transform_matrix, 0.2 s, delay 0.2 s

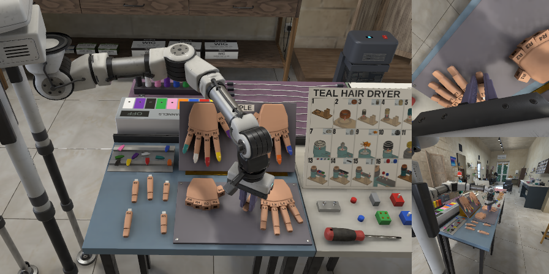R 674 -426 900, 2 1 -100, -66 75 -1, 15. Base. Camera 350 -989 1665, 26 73 -64, 95 -32 2
matrix: -0.748 -0.663 0.017 0.674 -0.663 0.749 0.005 -0.426 -0.016 -0.007 -1.000 0.900; gripper: 0.015
base: 0.000 0.000 0.000

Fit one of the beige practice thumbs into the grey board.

matrix: -0.749 -0.663 0.019 0.677 -0.663 0.749 0.004 -0.424 -0.017 -0.009 -1.000 0.883; gripper: 0.000
